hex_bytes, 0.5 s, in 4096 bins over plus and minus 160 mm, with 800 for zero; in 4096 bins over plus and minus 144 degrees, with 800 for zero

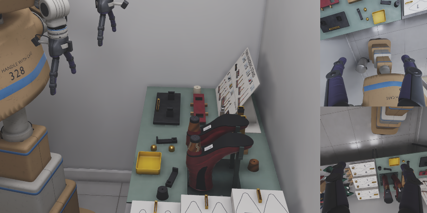R -303 597 1163, 0 100 0, 24 0 97, 126, tips 0 -74 146, 0 74 147. L -195 560 1459, 0 100 0, -24 0 -97, 126, tips 0 75 146, 0 -74 147. Base. Camera 1106, 0 51 86, 100 -1 0

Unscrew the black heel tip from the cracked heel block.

8028037FF8008008000008008008008008008007FD7FD800800800800000800800800800800800A72B7373F
